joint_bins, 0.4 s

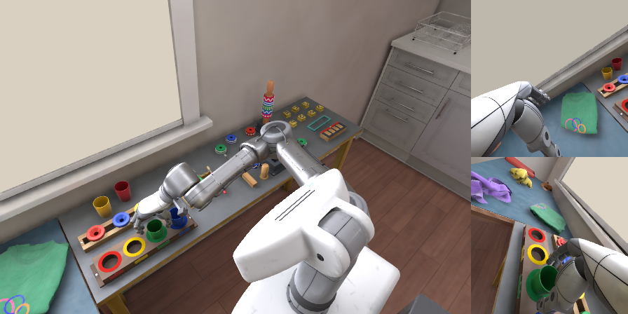R joints 69 45 -76 123 49 -58 46, 559 12 70, 1 -1 -100, 59 81 0, 68, tips 12 8 134, 26 92 135, 6 92 136, -11 44 69. L joints 39 85 -3 124 81 -93 45, 548 423 338, 0 0 -100, -100 0 0, 104, tips 9 10 133, 25 -112 135, 7 -113 135, -11 -113 131. Torso joints 627. Base. Camera 21 223 895, 49 -53 -69, -71 -70 3

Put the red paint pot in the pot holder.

131 129 130 129 132 127 128 168 128 128 128 128 128 128 128 128 128 128 128 128 128 128 128 128 128 128 128 255 128 128 128 128 128 128 128 128 128 128 128 128 128 128 128 128
